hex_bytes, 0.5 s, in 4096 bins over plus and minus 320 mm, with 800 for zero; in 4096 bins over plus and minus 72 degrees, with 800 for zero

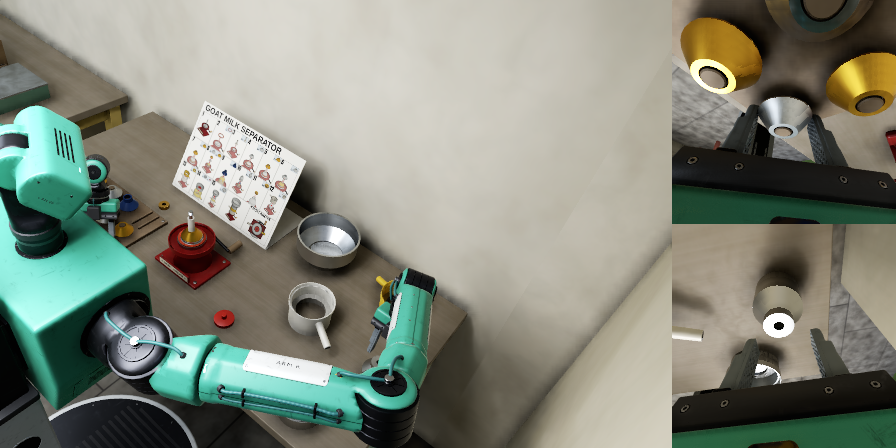R 274 1062 715, -16 96 -22, 80 -1 -60, 58. L -503 1148 1067, 5 90 -43, 99 0 13, 56. Base. Camera 1171, 10 67 73, 99 -15 0

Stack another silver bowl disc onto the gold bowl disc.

80080080080080080078A76C8486DA800800800856800800800
